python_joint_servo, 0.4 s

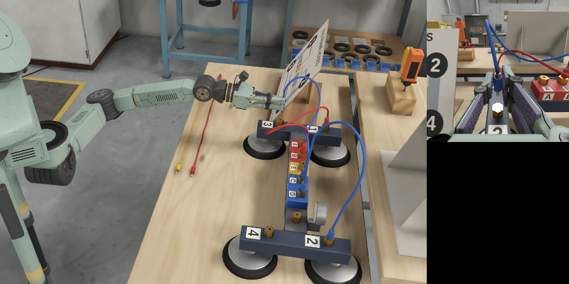R joints -58 83 75 95 98 21 -1, 949 -32 191, 81 -57 -9, -58 -82 -1, 14. Torso joints 540. Base. Camera 208 -1067 1023, 34 70 -62, 90 -43 1
arm.servo_j([-1.007, 1.444, 1.310, 1.665, 1.711, 0.358, -0.025])
arm.gripper.move(0.014)
torso.move(0.540)
base.move(0.000, 0.000, 0.000)

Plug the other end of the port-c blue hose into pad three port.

arm.servo_j([-1.015, 1.412, 1.335, 1.674, 1.735, 0.341, -0.017])
arm.gripper.move(0.000)
